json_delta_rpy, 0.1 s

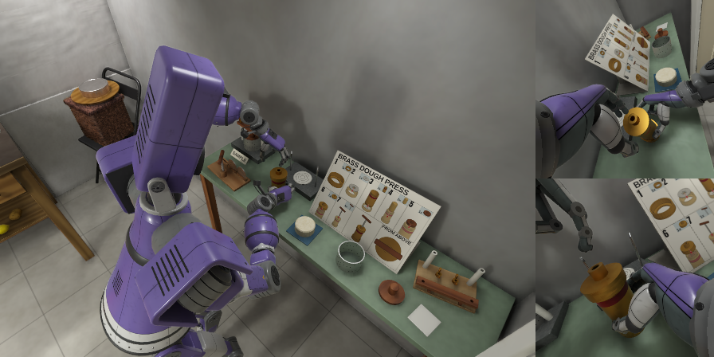R 513 219 900, 35 77 -53, 91 -41 -1, 54, tips 14 12 124, 23 81 125, 6 81 125, -10 43 56. L 501 249 1031, -6 7 -100, -71 70 9, 57, tips 15 -10 125, 23 -81 125, 6 -83 126, -10 -40 66. Base. Camera -5 -516 1854, 38 60 -71, 84 -55 -1

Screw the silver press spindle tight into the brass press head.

{"right": {"grip": 0.41}, "left": {"position": {"x": -12.9, "y": 17.1, "z": -0.8}, "rotation": {"roll": 1.1, "pitch": 1.2, "yaw": 0.8}, "grip": 0.42, "thumb": {"thumb_x": -0.1, "thumb_y": -1.7, "thumb_z": 0.0}, "index": {"index_x": 0.0, "index_y": -3.5, "index_z": 0.0}, "middle": {"middle_x": 0.1, "middle_y": 2.1, "middle_z": 0.0}}}
